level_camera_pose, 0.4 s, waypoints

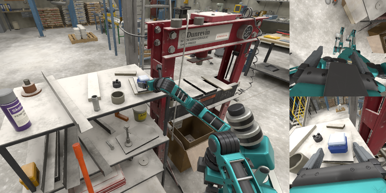R 13 447 818, -44 36 83, 88 0 47, 94. L 209 550 282, 0 100 0, 30 0 96, 94. Camera 912, 0 56 83, 100 1 0
R503612454456536583588500547094 L552637321500600500530500596094

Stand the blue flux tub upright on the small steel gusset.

R510607441456536582588500547094 L552637321500600500530500595094
